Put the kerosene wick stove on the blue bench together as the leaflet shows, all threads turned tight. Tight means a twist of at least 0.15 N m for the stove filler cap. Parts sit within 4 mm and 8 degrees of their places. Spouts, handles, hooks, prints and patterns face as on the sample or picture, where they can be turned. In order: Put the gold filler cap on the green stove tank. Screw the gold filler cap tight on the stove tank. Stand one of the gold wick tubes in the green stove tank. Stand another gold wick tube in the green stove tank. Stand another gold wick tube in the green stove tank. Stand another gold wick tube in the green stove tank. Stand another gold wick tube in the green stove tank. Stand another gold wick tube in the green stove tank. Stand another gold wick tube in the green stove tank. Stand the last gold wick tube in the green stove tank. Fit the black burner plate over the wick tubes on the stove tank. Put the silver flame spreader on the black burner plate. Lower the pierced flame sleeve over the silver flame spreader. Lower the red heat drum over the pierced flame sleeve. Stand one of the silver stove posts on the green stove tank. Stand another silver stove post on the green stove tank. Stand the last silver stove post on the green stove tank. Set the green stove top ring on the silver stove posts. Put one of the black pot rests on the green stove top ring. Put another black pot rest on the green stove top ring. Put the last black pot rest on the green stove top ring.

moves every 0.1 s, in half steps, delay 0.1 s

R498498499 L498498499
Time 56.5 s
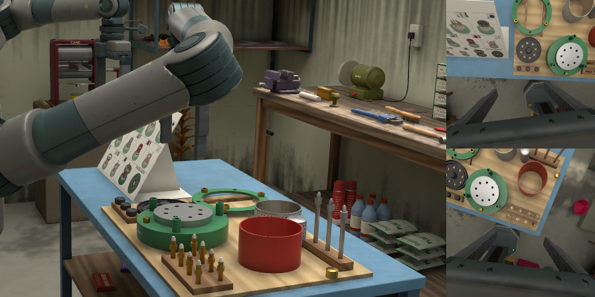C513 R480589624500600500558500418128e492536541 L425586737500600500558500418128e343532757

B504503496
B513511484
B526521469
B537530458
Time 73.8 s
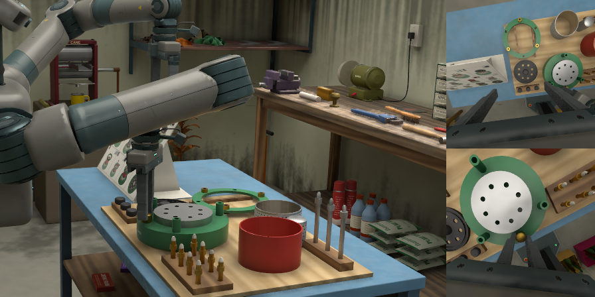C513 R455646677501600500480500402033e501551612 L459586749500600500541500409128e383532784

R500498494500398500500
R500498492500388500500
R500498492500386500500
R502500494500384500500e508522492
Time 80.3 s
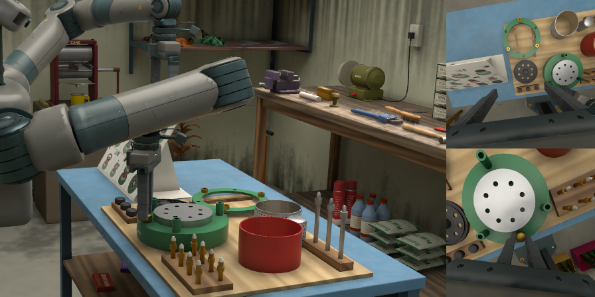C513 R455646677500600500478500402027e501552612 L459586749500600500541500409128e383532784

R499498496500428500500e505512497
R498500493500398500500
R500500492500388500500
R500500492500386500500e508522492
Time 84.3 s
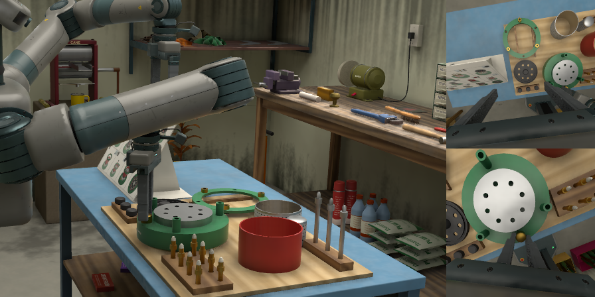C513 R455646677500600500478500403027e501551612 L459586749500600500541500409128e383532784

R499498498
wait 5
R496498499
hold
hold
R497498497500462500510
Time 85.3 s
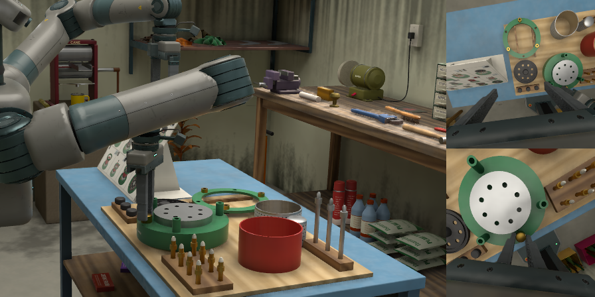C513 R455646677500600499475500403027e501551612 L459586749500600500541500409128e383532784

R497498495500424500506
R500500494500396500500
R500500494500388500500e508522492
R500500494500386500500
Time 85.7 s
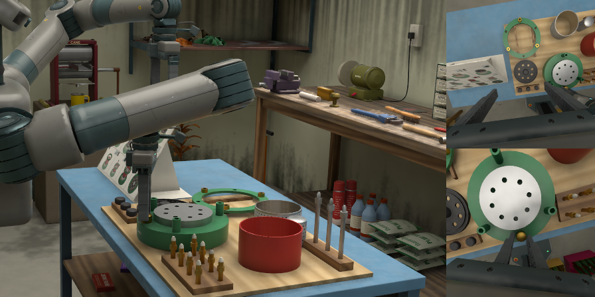C513 R455646677501600500517499401033e502554611 L459586749500600500541500409128e383532784

R502498494500384500500
R502498494500384500500e509520490
R502498494500390500500
R501498496500422500500
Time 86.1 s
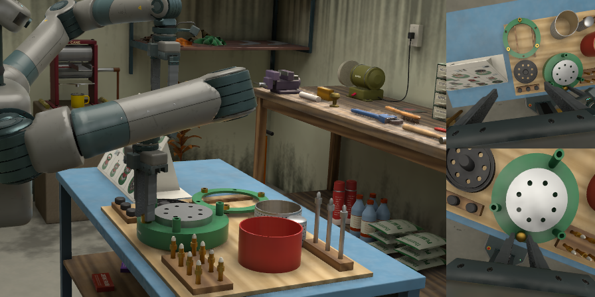C513 R455646676500600500575500434033e503557610 L459586749500600500541500409128e383532784

R501498498500466500490
R499498498500524500500
R496500499500572500500e498488501
R496500501500602500500
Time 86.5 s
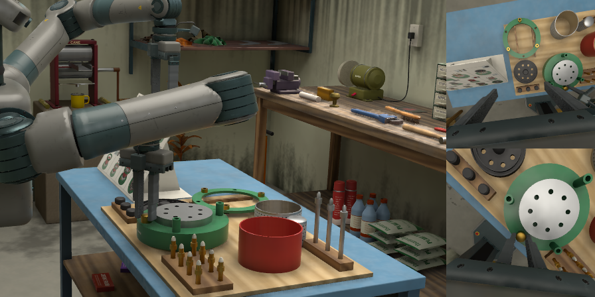C513 R456646676500600500584500446027e503558610 L459586749500600500541500409128e383532784

R496500501500614500500
R496500501500616500500e491482510
R498500501500614500500
R498500501501614498500
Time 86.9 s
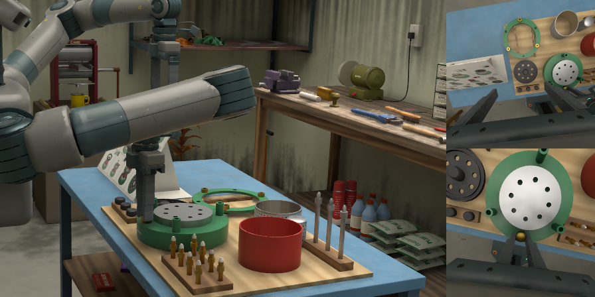C513 R455646677500600500534500406027e502554611 L459586749500600500541500409128e383532784

R498500501501610498500
R498500501500578500500
R498500499500536500510
R499500498500476500506e502504499
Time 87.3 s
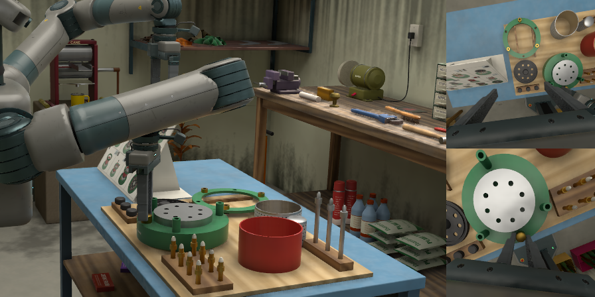C513 R455646677501600499478499403027e501552612 L459586749500600500541500409128e383532784

R497498495500428500500
R500498494500398500500
R500498494499388502500e509520490
R502500494499386502500
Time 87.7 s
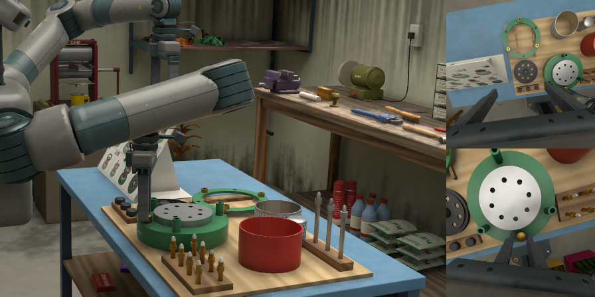C513 R455646677501600499517499401033e502554611 L459586749500600500541500409128e383532784

R502498494500384500500
R502498494502384501500e506520491
R502498494502390501500
R501498496500422500500
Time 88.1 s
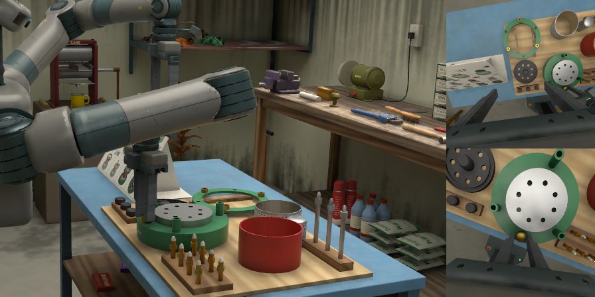C513 R455646676500600500575500434033e503557610 L459586749500600500541500409128e383532784

R501498496500464500489
R498498499500524500500
R496498499500572500500
R496498501500602500500e494484507
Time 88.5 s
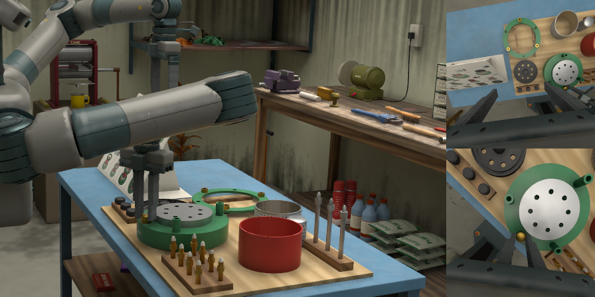C513 R456646676500600500584500446027e503558610 L459586749500600500541500409128e383532784

R496498501500614500500
R496498501501616498500
R499498498500500500500e503504497
Re503508495
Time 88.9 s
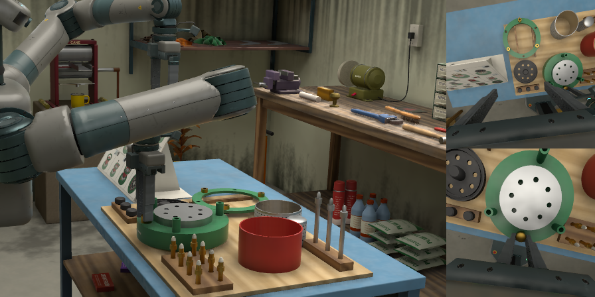C513 R455646677501600500536500407028e502555611 L459586749500600500541500409128e383532784

hold
hold
hold
R499498498500502500510
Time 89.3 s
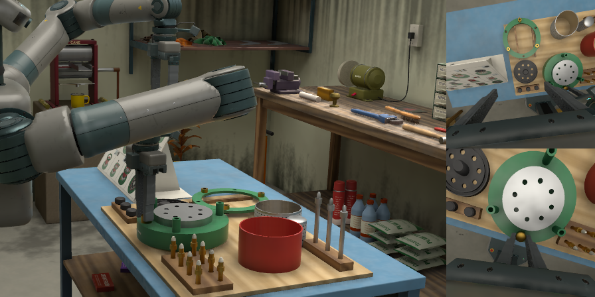C513 R455646676500600500556500417027e502556610 L459586749500600500541500409128e383532784

R499498498500516500506
R499498498500530500500
R499500498502528501500
R499500498502524501487
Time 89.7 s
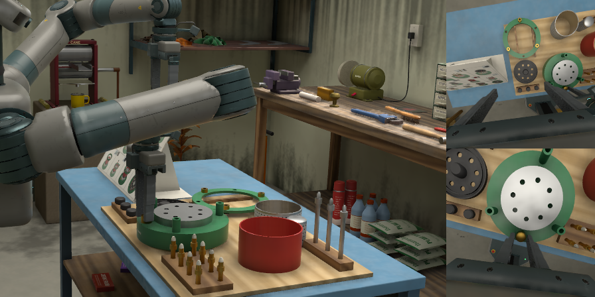C513 R455646677500600500548500412033e502555610 L459586749500600500541500409128e383532784

R498498499500542500500
R498498499500572500500
R498498501500596500500e494484507
R499498502501602498492
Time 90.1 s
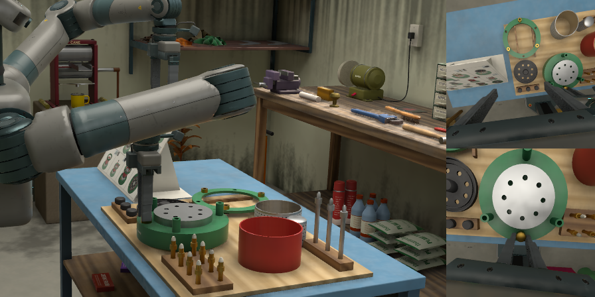C513 R455646677500600500521500402027e502554611 L459586749500600500541500409128e383532784

R500498500501580498500
R500498500500554500500
hold
hold
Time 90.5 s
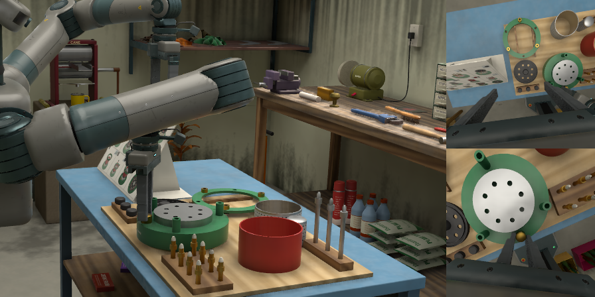C513 R455646677500600500479500402027e501552612 L459586749500600500541500409128e383532784

hold
hold
R499498498500504500510
R499496498500504500506
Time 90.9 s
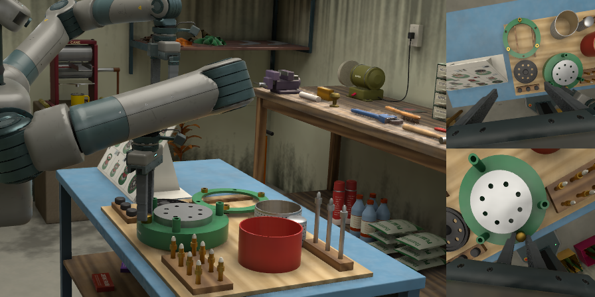C513 R455646677500600500477500403032e501552612 L459586749500600500541500409128e383532784

hold
R499492498
R499472496
R503448495
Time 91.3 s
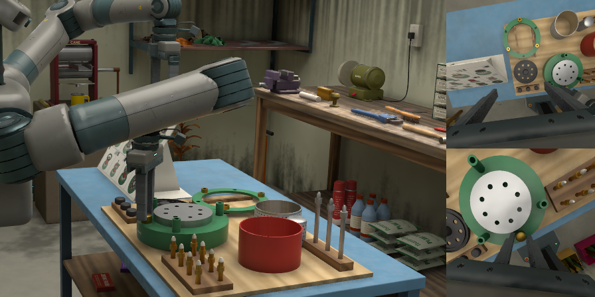C513 R455645677500600499476499403033e501552611 L459586749500600500541500409128e383532784

R517426482e495458457
R534422466e498456431
R557442441500498500500
R577472421500498500496
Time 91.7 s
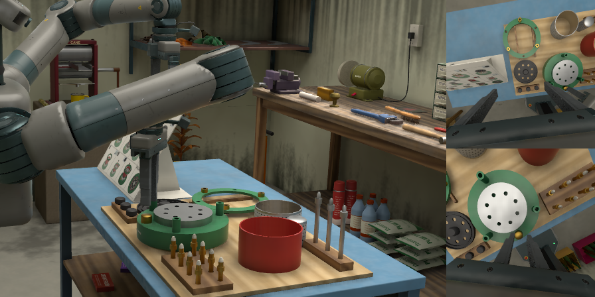C513 R460633673500600500476500403033e500544601 L459586749500600500541500409128e383532784

R590504410500498500500
R595524409500498500500e517538374
R592540411
R586546417
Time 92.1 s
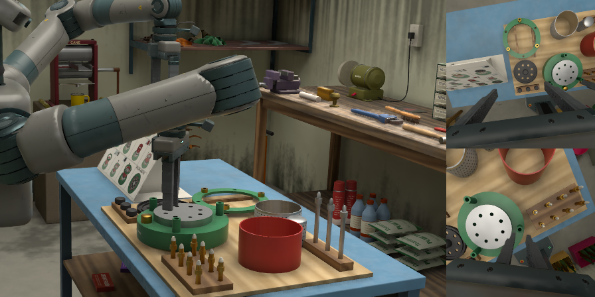C513 R476636658500600500477500403029e503550580 L459586749500600500541500409128e383532784

R570544430501498498500
R554536446
R532522467
hold
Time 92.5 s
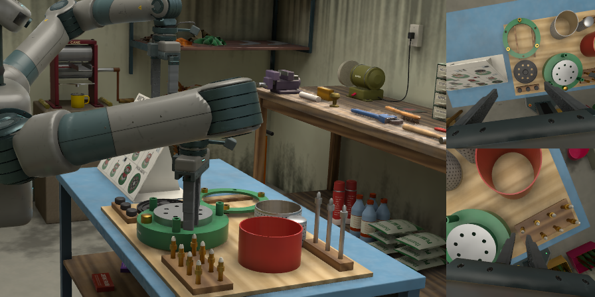C513 R486643648500600501478501402029e504557566 L459586749500600500541500409128e383532784

R503502497498500499500
R498498499
hold
hold
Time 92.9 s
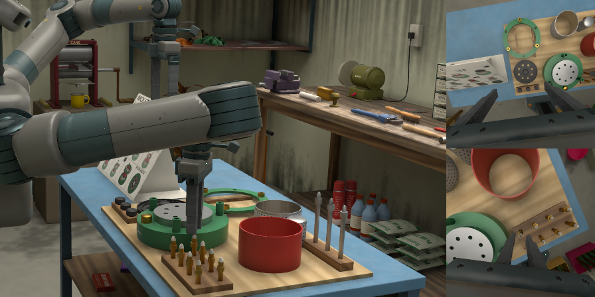C513 R487643648500600500478500402029e504557566 L459586749500600500541500409128e383532784

R501518498
R501536498e507518506
R501550498
R501548498
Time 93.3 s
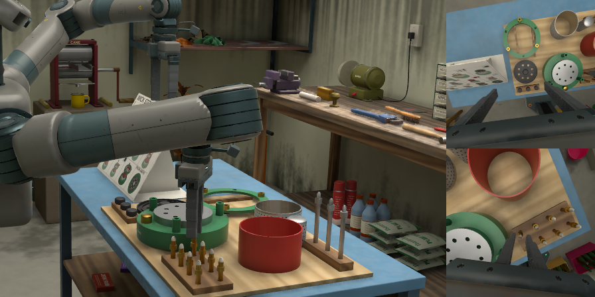C513 R487648647500600500478500402029e505559567 L459586749500600500541500409128e383532784

R498534499
R498518499501500498479
hold
R499498498
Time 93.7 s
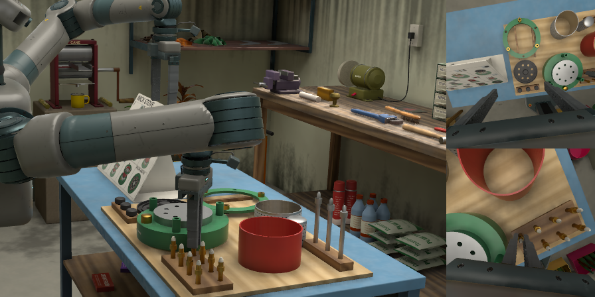C513 R487652648500600500478500402015e505562568 L459586749500600500541500409128e383532784

hold
R499496498
hold
R498492499
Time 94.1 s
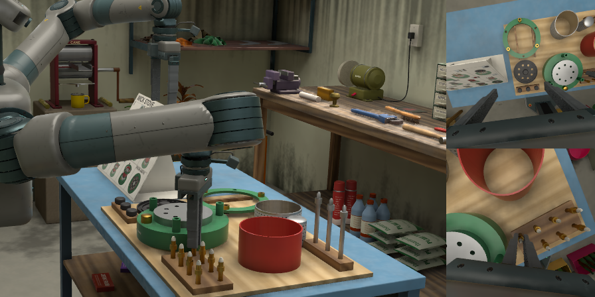C513 R487652647501600500478500402015e505562568 L459586749500600500541500409128e383532784

R498474499
R498452501
R494424513e490456506
R490404528e488442522
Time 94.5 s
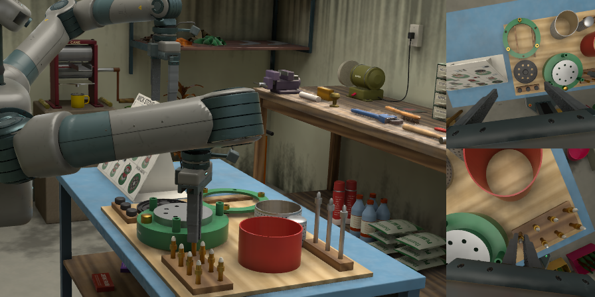C513 R487645648501600500478500402015e504558567 L459586749500600500541500409128e383532784

R484400554e490436547
R478408575
R471426592
R468440603
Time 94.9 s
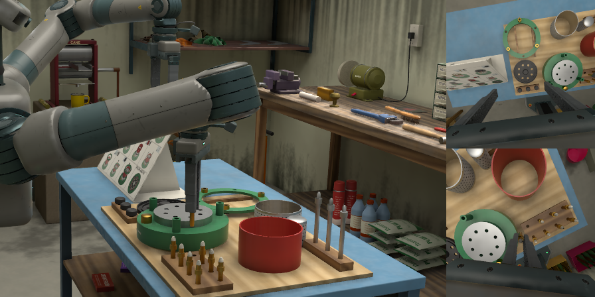C513 R484630659501600500478500402015e503548578 L459586749500600500541500409128e383532784

R467454609e490470613
R468466614e488478617
R467482617502500501500e485488620
R465498617e483500620
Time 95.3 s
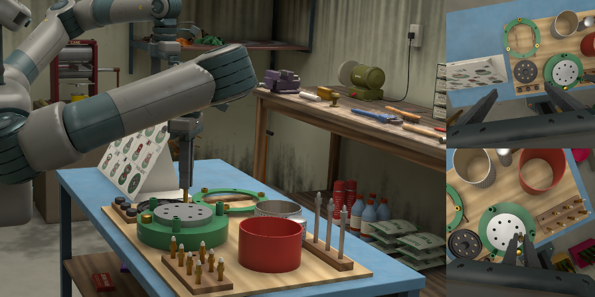C513 R479623678500600499478499403015e500543598 L459586749500600500541500409128e383532784

R467520609e484514614
R472538596e485524602
R480552567e493534575
R488552538
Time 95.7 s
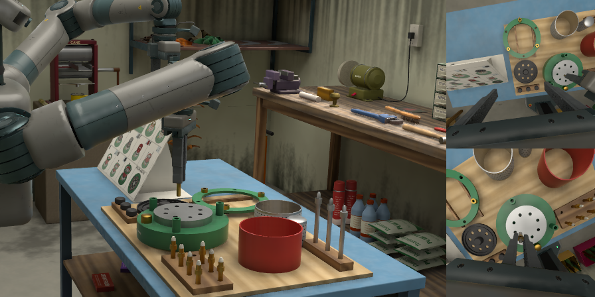C513 R474629696500600499478499402015e498546616 L459586749500600500541500409128e383532784

R494536513
hold
hold
hold
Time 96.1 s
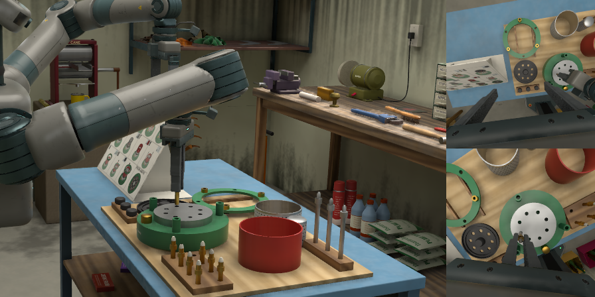C513 R473634698500600500478500403015e498549618 L459586749500600500541500409128e383532784

hold
hold
R501502498
R501506496
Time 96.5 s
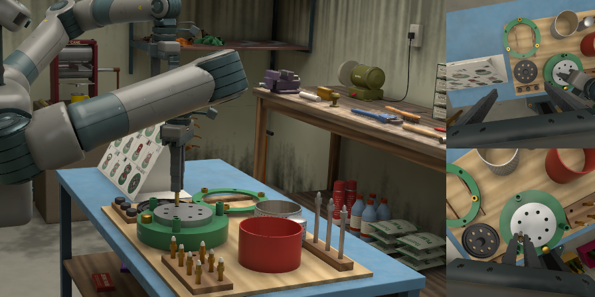C513 R473634698500600500478500403015e498549618 L459586749500600500541500409128e383532784

R501510496
R499510496
R499510498
R499510498
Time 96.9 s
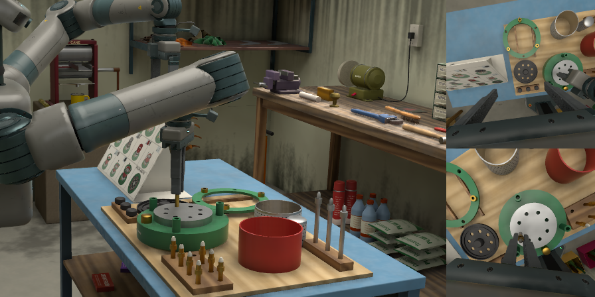C513 R474636698500600500478500403015e498550618 L459586749500600500541500409128e383532784

R499510498
R499510498
R499510498
R499510498
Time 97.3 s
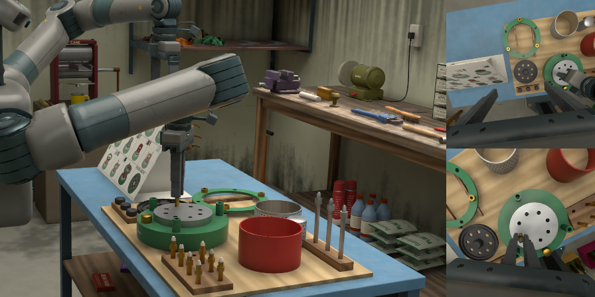C513 R474638698500600500478500402015e499551619 L459586749500600500541500409128e383532784

R499510498
R501510498
hold
hold
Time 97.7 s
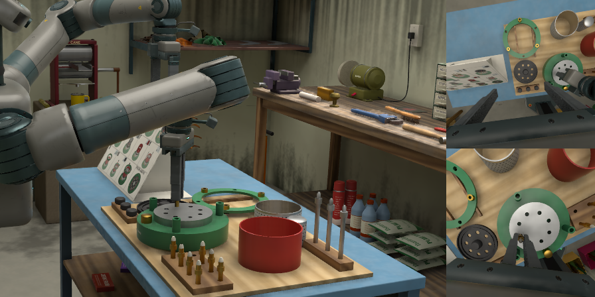C513 R474639698500600500478500402015e499552619 L459586749500600500541500409128e383532784

R499502498500500500510
R499500498500500500509
hold
R501492498
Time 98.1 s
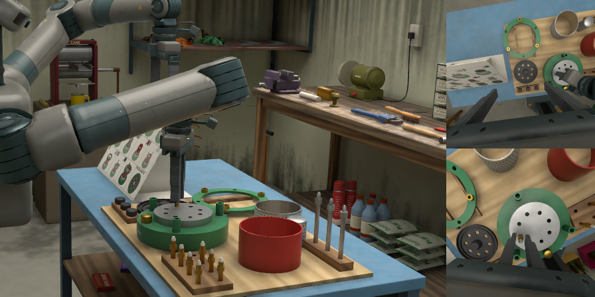C513 R474640698500600500478500402024e499553619 L459586749500600500541500409128e383532784

R499470496
R499446496
R498418491
R499406481500498500500
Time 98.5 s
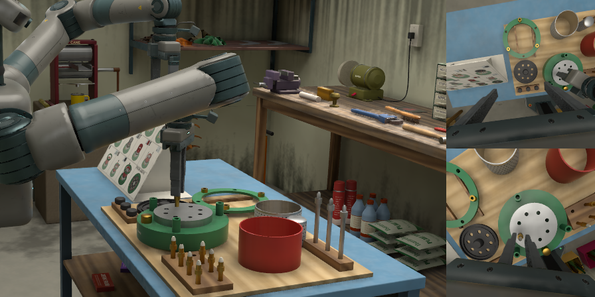C513 R474632697500600500478500403024e498549618 L459586749500600500541500409128e383532784

R500418452500494500500e496454451
R502444424500490500500
R503480397500486500500
R503510381500484500506
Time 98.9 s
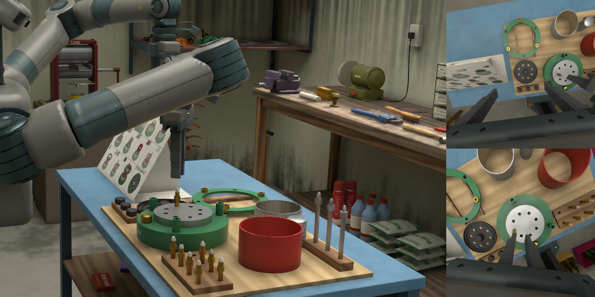C513 R474622687500600500483500402024e499542606 L459586749500600500541500409128e383532784

R502532374500484500500
R502546374499484502500e521530390
R501554378498484501500
R501560380498484501500
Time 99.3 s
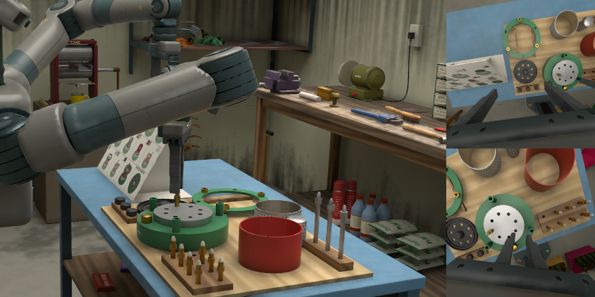C513 R475628666500600501492501400030e502546587 L459586749500600500541500409128e383532784

R500564384498484499500
R501562388500486500500
R500554407500488500500e500538413
R501542428500492500500e497530435
